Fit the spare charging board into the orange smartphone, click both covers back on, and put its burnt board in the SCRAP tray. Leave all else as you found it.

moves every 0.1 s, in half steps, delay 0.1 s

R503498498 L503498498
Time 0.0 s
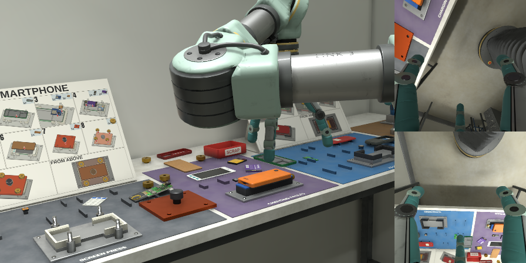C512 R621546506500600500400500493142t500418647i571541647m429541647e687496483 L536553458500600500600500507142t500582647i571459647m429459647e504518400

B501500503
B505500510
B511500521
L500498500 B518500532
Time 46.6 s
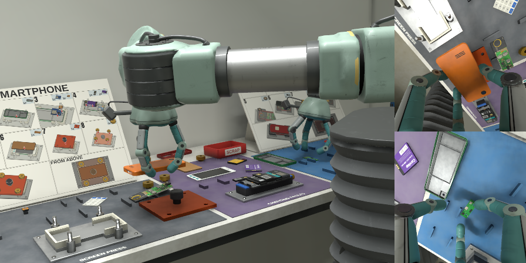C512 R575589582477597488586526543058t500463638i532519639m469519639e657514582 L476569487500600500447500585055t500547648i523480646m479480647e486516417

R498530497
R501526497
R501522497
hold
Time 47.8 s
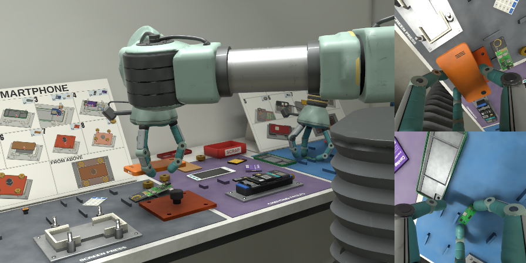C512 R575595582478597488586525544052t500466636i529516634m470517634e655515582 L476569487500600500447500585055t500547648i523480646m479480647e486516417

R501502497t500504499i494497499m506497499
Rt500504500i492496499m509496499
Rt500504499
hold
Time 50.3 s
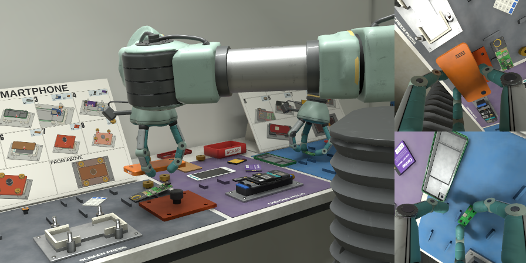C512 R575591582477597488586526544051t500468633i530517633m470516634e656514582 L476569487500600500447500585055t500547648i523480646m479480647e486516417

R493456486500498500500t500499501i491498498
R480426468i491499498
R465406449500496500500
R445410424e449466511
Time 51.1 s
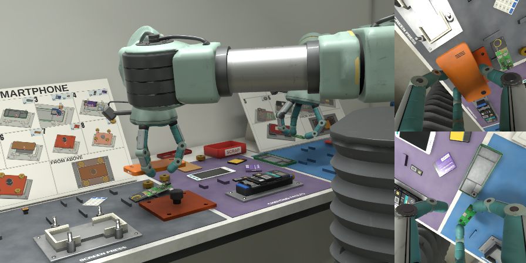C512 R561574563477597488585526547051t500467634i530517634m471516634e643507584 L476569487500600500447500585055t500547648i523480646m479480647e486516417

R409496371500496500500
R408496369500496500500m510500497
R408498369500496500500
R407498368498494501500i489499496
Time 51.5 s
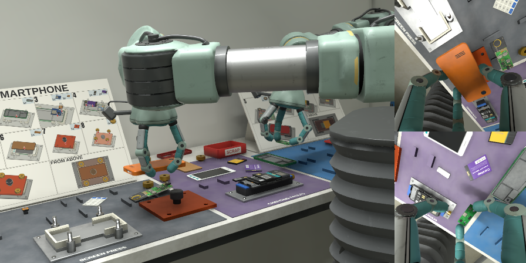C512 R547574544478597488584525548051t500467634i530517634m471517634e621505584 L476569487500600500447500585055t500547648i523480646m479480647e486516417

R408498369
R408498369498496501500
R410502373500496500500i489498496e348500442
R419524386500496500500e364514440
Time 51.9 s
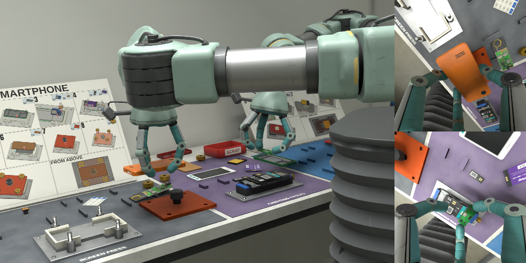C512 R532574525478597487583525550051t500467634i529517634m471517634e598505578 L476569487500600500447500585055t500547648i523480646m479480647e486516417

R433548403e387530444
R455564434m511499496
R474562459499498503500i488498495
R490544482
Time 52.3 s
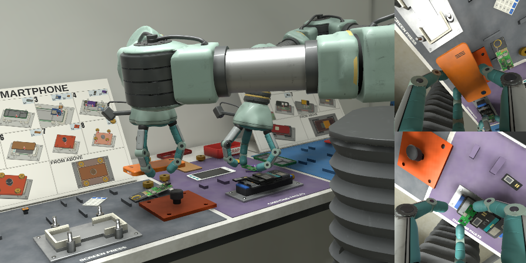C512 R523582512479597486582525551051t500467634i529517634m471517634e583510570 L476569487500600500447500585055t500547648i523480646m479480647e486515417

hold
hold
hold
hold
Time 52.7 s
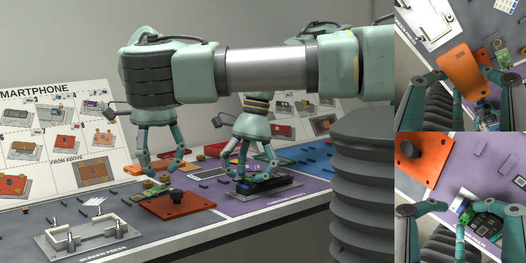C512 R523585512478597486581526552051t500467634i529517634m471517634e582512570 L476569487500600500447500585055t500547648i523480646m479480647e486515417

Rm511498495
hold
Ri488498494m512498495
hold
hold
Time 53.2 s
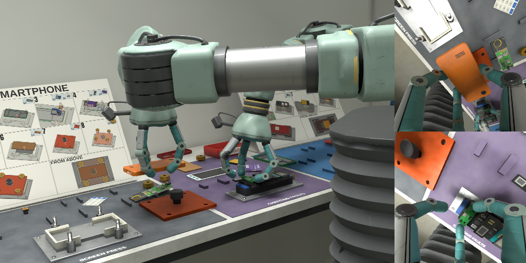C512 R523585512478597486581526552051t500467634i529517634m470517634e582512570 L476569487500600500447500585055t500547648i523480646m479480647e486515417

Ri487498495
hold
R504498499
Rm513499495
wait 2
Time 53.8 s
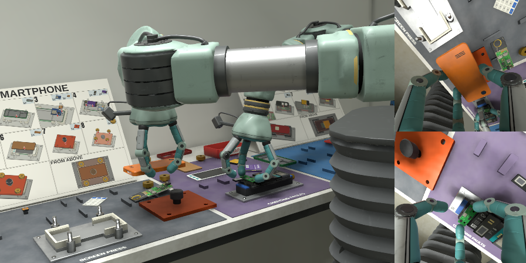C512 R523585512478597486581526552051t500467634i529517634m470517634e582512570 L476569487500600500447500585055t500547648i523480646m479480647e486515417

hold
R502504499i486498495
R503508501
R503512501m514499494
R503512501500502500500
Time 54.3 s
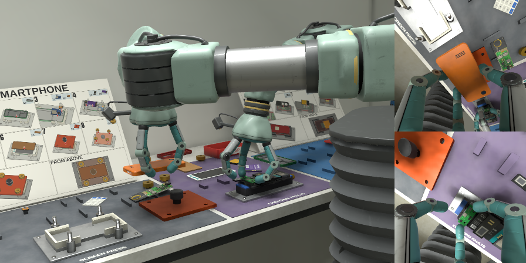C512 R523587512478597486581526552051t500467634i529517634m470517634e582513570 L476569487500600500447500585055t500547648i523480646m479480647e486515417

R502510499
R502508499
Ri485498495
R502506499
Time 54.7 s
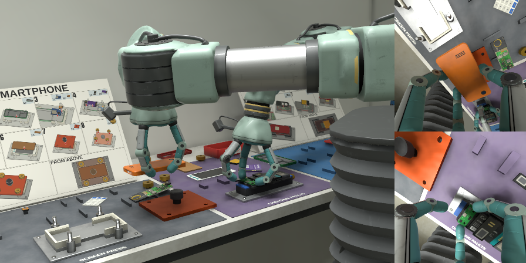C512 R523588512478597486582526551050t500467634i529516633m471517633e582514570 L476569487500600500447500585055t500547648i523480646m479480647e486515417

hold
hold
Ri486499496m514499496
Rt500497505i490502505m510502505
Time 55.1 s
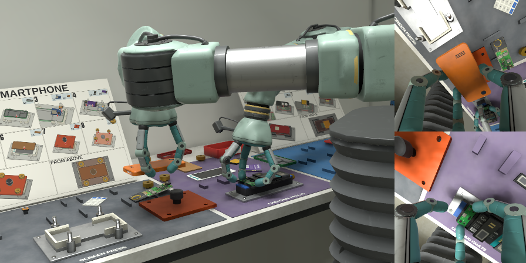C512 R523588512478597487582526551050t500467634i529516633m471517633e582514570 L476569487500600500447500585055t500547648i523480646m479480647e486515417

R502498499t500494507i491503506m509502506
Ri492503507m508503507
R502506499i493503504m507503504
R502508499i495504503m505503503
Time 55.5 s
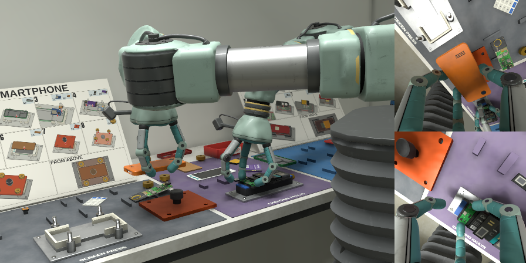C512 R523586512478597487582526551054t500461641i528517641m472518641e582513570 L476569487500600500447500585055t500547648i523480646m479480647e486515417

Ri496504502m504504502
Ri497504501m503504501
R504510499i499504501m502504501
R504510499i500504501m501504501
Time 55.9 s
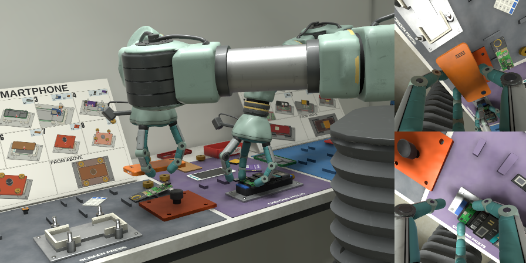C512 R523586512478597487582526551055t500461641i528518642m472519642e582513570 L476569487500600500447500585055t500547648i523480646m479480647e486516417

Ri501504501m500504501
Ri502504500m499504500
Ri503504500m498504500
Ri504505500m497504501
Ri505505501m496504501
Ri506505501m495504501
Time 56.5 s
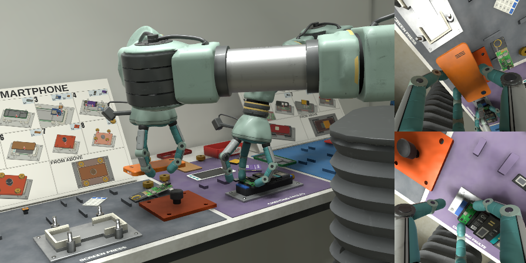C512 R523586512478597487582526551056t500461641i529519640m471519640e582513570 L476569487500600500447500585055t500547648i523480646m479480647e486515417

Ri506504501m494504501
Ri507504502m493504502
Ri508504502m492504502
hold
Ri509504503m491505503
Rm491505503
Ri509504503m490505503
Ri509504503m490505503
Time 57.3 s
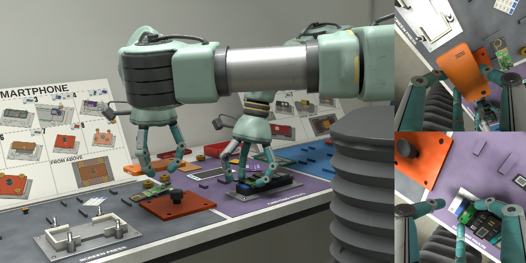C512 R523586512478597487582526551060t500461641i532519640m468519640e582513570 L476569487500600500447500585055t500547648i523480646m479480647e486515417

Ri509504502m490505503
Ri509504502m490505503
Ri509504502m490505503
Ri500499500m490505503
Ri495497499m490506503
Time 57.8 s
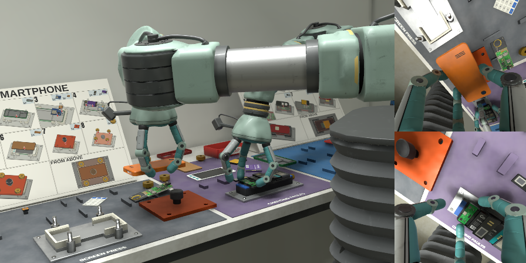C512 R523586512478597486582526551066t500461641i540523642m467519640e582513570 L476569487500600500447500585055t500547648i523480646m479480647e486515417

R506498498502500499500i494497499
R510484500503500498500i496498499
R521476510506500491500
R535474519510500486500m502499499
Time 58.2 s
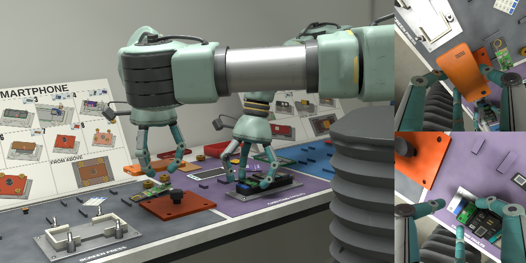C512 R524586512480597487582524552069t500461641i534520641m458524643e582512570 L476569487500600500447500585055t500547648i523480646m479480647e486515417

R549480529514500478500m507496498
R557488534516500474500m507496498
R557492534518500473500
R550494531516500474500m502499499
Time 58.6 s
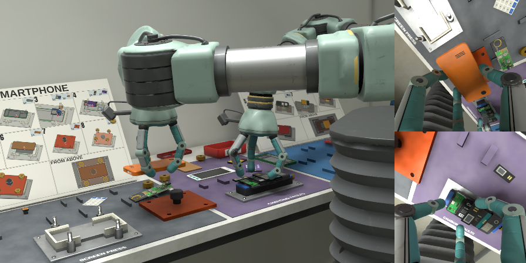C512 R532583517491599494584510553063t500461641i534520641m465520641e583506570 L476569487500600500447500585055t500547648i523480646m479480647e486515417

R540496523512500479500
hold
hold
hold
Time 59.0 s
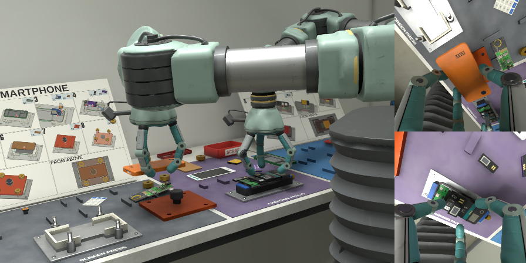C512 R537583521500600500585500553063t500461641i534520641m466519640e583503570 L476569487500600500447500585055t500547648i523480646m479480647e486515417

R503498501
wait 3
R503504498t500504496i492496491m508496492
R503508498501500502500t500512492i489494492m511494492
R502514496
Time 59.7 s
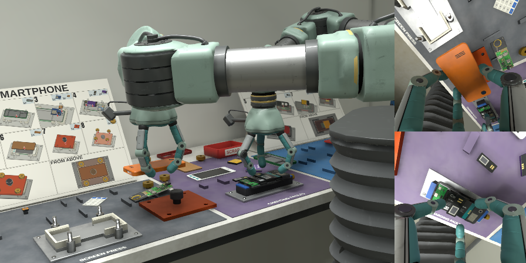C512 R537583521501600500585500553053t500464638i529517636m471517636e583504570 L476569487500600500447500585055t500547648i523480646m479480647e486515417

R501516497i498499498m502499498
R501516497t500501500i498499499m502499499
R502516499t500498503i490494495m509495495
R502514499500502500500t500493503i499499500m501499500
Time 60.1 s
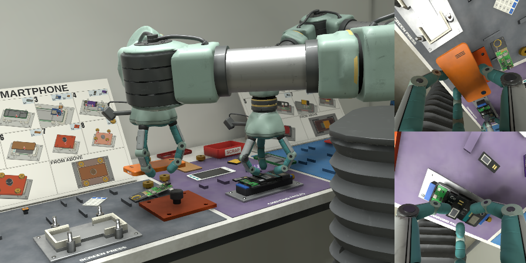C512 R537586521500600500585500553039t500472634i524514633m476514632e582506569 L476569487500600500447500585055t500547648i523480646m479480647e486515417

R502512499t500504497i498499499m502499499
Rt500503497i504502502m497502502
Rt500504497
R502500499t500501499
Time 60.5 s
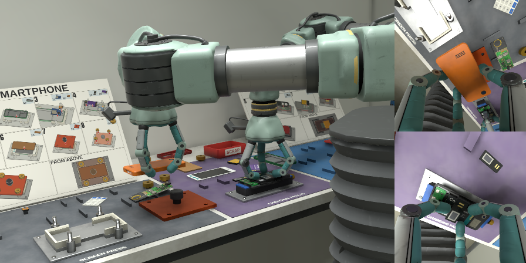C512 R537588520500600500585500552035t500473633i521512632m479513632e582507569 L476569487500600500447500585055t500547648i523480646m479480647e486515417

hold
Rt500500501
Rm499500501
Rt500504501i497499501m503498501
Rt500505500i496498500
Rm504497500
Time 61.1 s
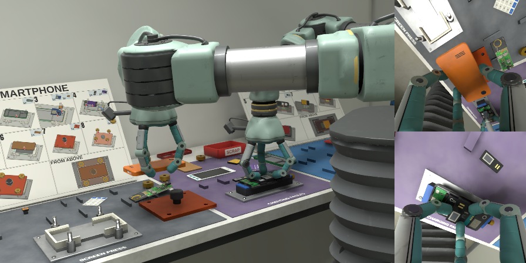C512 R537588520500600500585500552032t500477633i521512633m479512633e582507569 L476569487500600500447500585055t500547648i523480646m479480647e486515417

Rt500499500i496497500m500499500
Ri496497500
Ri498498500
Rt500502499i499499499m503498499
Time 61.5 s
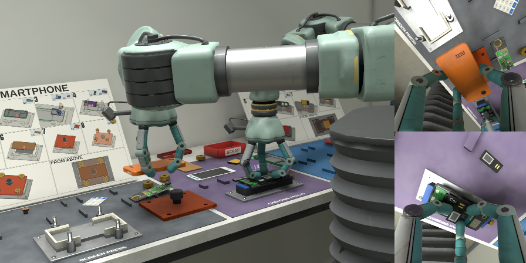C512 R537588520500600500585500552030t500476633i517511633m480511633e582507569 L476569487500600500447500585055t500547648i523480646m479480647e486515417

Rt500504498i498498497m505497497
hold
Rt500504498i497497498m504497498
Rt500504499i498497499m502497499
hold
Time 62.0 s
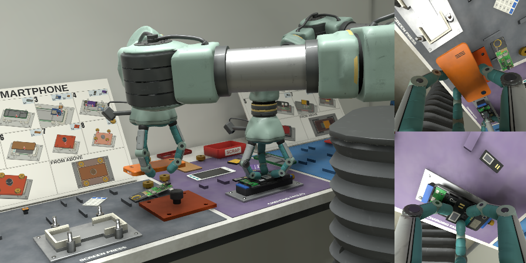C512 R537588520500600500585500552027t500476632i517511632m483511632e582507569 L476569487500600500447500585055t500547648i523480646m479480647e486515417

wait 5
Ri499496499m501496499
hold
R502492499
R501488497
R490484492
R480486485i497497498m503498498
R468490478
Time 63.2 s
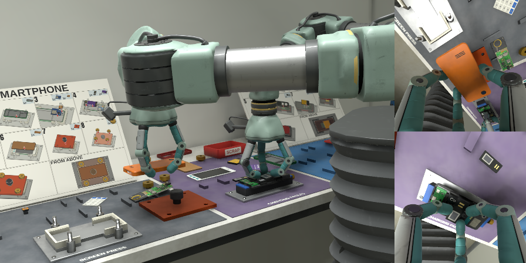C512 R536587520500600500585500552026t500476633i516510632m483510632e581506569 L476569487500600500447500585055t500547648i523480646m479480647e486515417

R465494473500498500500
R465498473
R469498475
R477498484
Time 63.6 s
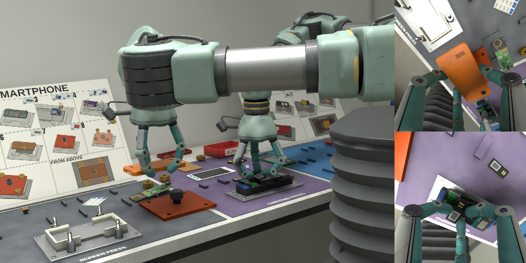C512 R531586517500600500585500553024t500476633i515510631m485511631e576506565 L476569487500600500447500585055t500547648i523480646m479480647e486515417

hold
hold
hold
hold
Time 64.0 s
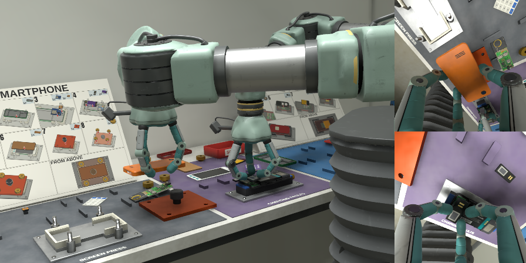C512 R528586515500600500585500553024t500476633i515510631m485511631e574506564 L476569487500600500447500585055t500547648i523480646m479480647e486515417

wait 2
R503502498
R502506499
R503508501
R503508501
R503506501
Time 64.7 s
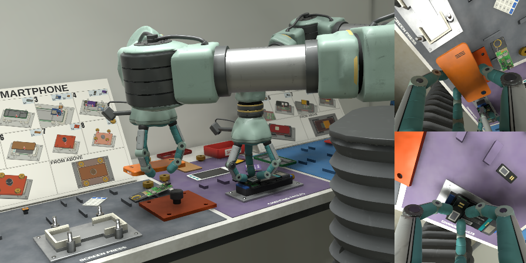C512 R528588515500600500585500553024t500476633i515510631m485511631e574507564 L476569487500600500447500585055t500547648i523480646m479480647e486515417

hold
Ri500498500m500498500
hold
hold
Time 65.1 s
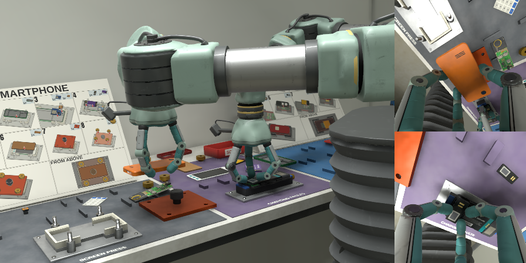C512 R528588515500600500585500553024t500476633i514510631m485510631e574507564 L476569487500600500447500585055t500547648i523480646m479480647e486515417

Rt500503498i500498499m499498500
Rt500501498i504500500m496500500
Rt500498499i508502501m493502501
Rt500497500i508503502m492503502
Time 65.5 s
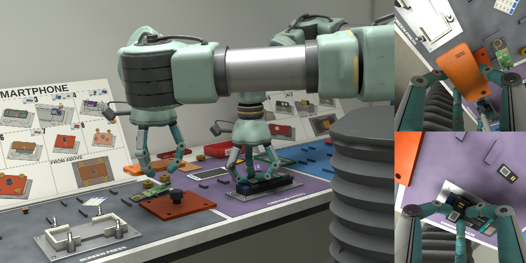C512 R528588515500600500585500553028t500475632i518511631m482511631e574507564 L476569487500600500447500585055t500547648i523480646m479480647e486515417

hold
Ri503502501
Ri503502501
Rm498501501
R502498499
Rm498501501
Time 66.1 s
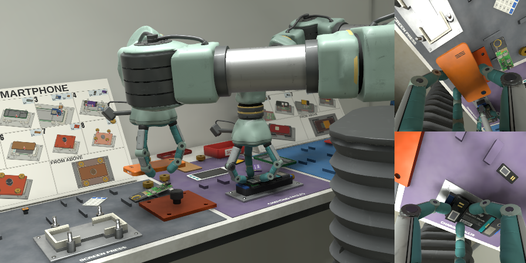C512 R528588515500600500585500553039t500473633i524514633m476514633e574507564 L476569487500600500447500585055t500547648i523480646m479480647e486515417

Ri502501501
R502496499
Rm498501501
R502494499
R502490499
R502482499i500499500m500501500
R502480499i499499499m501500499
Rm501499499
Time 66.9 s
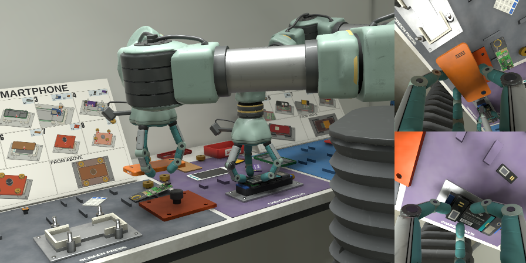C512 R528587515500600500585500553040t500473633i525514633m475515633e574506564 L476569487500600500447500585055t500547648i523480646m479480647e486515417

hold
Ri499500500
hold
hold
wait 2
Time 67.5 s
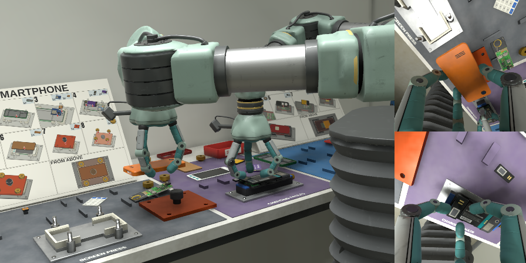C512 R528585515500600500585500553039t500473633i523514632m476514632e574506564 L476569487500600500447500585055t500547648i523480646m479480647e486515417

Rt500505500i496498500m504498500
hold
Rt500504500i496497500m504498500
R502498499t500503500i496497500m504498500
Rt500503500i496497500m504498500
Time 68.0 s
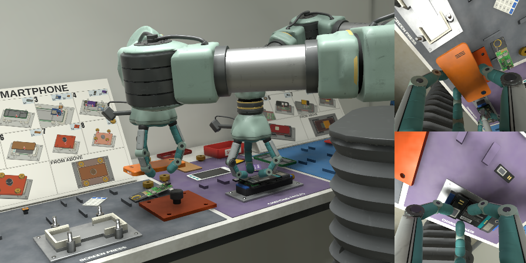C512 R528585515500600500585500553028t500478633i519511633m481511632e574506564 L476569487500600500447500585055t500547648i523480646m479480647e486515417

Rt500503500i496498500m504498500
Rt500503500i496498500m504498500
Rt500504500i496498500m504498500
Rt500504500i496498500m504497500
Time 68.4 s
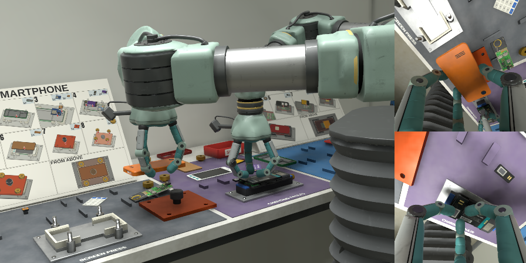C512 R528586515500600500585500553019t500482633i514508633m485509632e574506564 L476569487500600500447500585055t500547648i523480646m479480647e486515417

Rt500504500i496498500m504497500
Rt500504500i496498500m504497500
Rt500505500i496497500m504498500
Rt500505500i496497500m504498500
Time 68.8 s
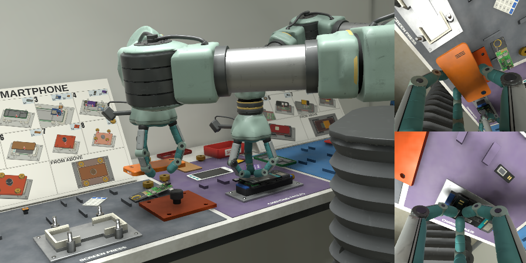C512 R528586515500600500585500553008t500487633i510506633m490506633e574506564 L476569487500600500447500585055t500547648i523480646m479480647e486515417

Rt500505500i495497500m504498500
Rt500505500i495498500m504498500
Rt500505500i496498500m505498500
Rt500502498i497498497m503498498
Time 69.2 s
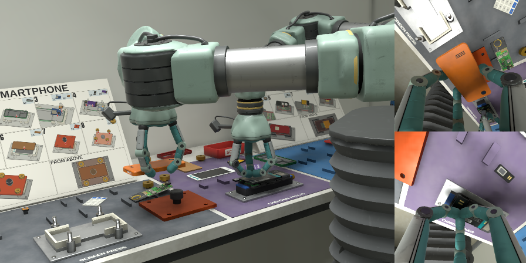C512 R528586515500600500585500553000t500492634i506504635m493504634e574506564 L476569487500600500447500585055t500547648i523480646m479480647e486515417

R501498497t500503497i495497496m505497496
Rt500504497m505497496
Ri494497497
R499498498
hold
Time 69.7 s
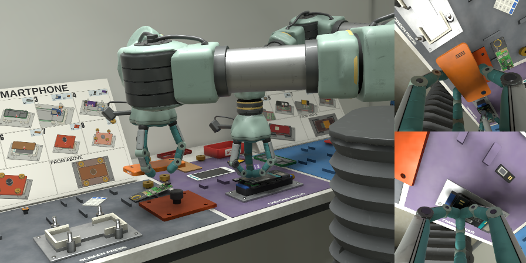C512 R528586515500600500585500553000t500493633i506503634m493504633e574506563 L476569487500600500447500585055t500547648i523480646m479480647e486515417

R499498498
hold
R501500497
hold
R501502497t500503498i495498496m504497497
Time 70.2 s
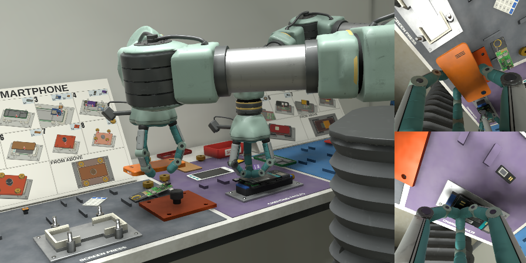C512 R527586515500600500585500553000t500493633i506503634m493504633e574506563 L476569487500600500447500585055t500547648i523480646m479480647e486515417

R500506500
R500510500
R502514499
R502512499i496498497
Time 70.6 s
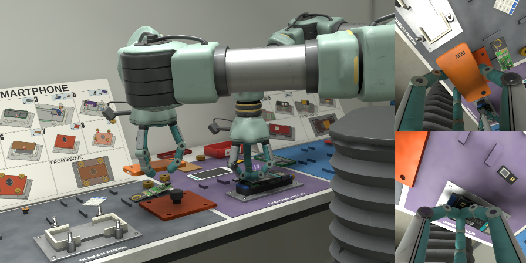C512 R527587515500600500585500553000t500492633i506504634m493504633e573507563 L476569487500600500447500585055t500547648i523480646m479480647e486515417

hold
Rt500506495i491495493m508494493
Rt500514489i481489482m518489483
Rt500521481i473485469m526484470
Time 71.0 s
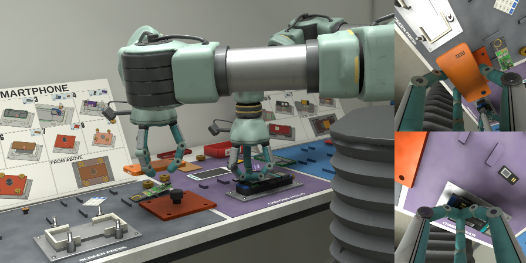C512 R527588515500600500585500553000t500493632i505503633m494505632e573507563 L476569487500600500447500585055t500547648i523480646m479480647e486515417

Rt500522481i473484468m527483469
R503504498i473484469m526484470
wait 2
R503512498
R503520498
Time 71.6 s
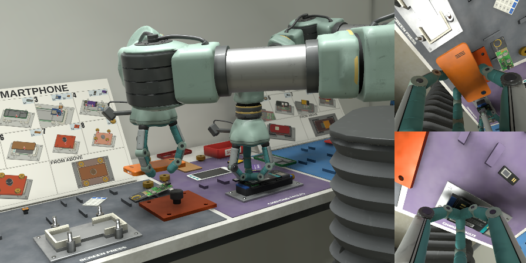C512 R527588515500600500585500553000t500495632i505503632m495504632e573507563 L476569487500600500447500585055t500547648i523480646m479480647e486515417

R503528498
R503532498
R503532498
Ri473484470
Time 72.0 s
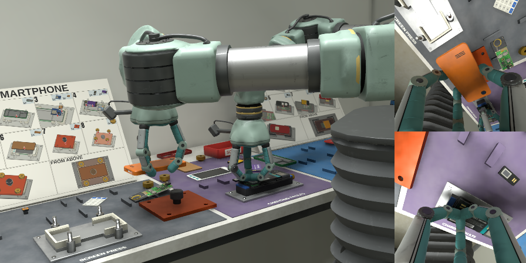C512 R527588515499600500585501553000t500495631i505503632m495504631e573508563 L476569487500600500447500585055t500547648i523480646m479480647e486515417

R503524498499500498500m526484471
R503514498
R503508498
R503502498
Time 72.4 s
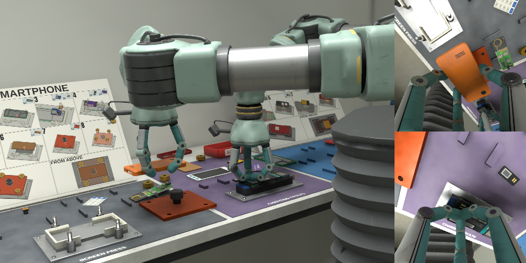C512 R527588515499600500585501553000t500495631i505503632m495504631e573508563 L476569487500600500447500585055t500547648i523480646m479480647e486516418

hold
R503502498
hold
hold
R503482498t500520482m525485471 L519500506
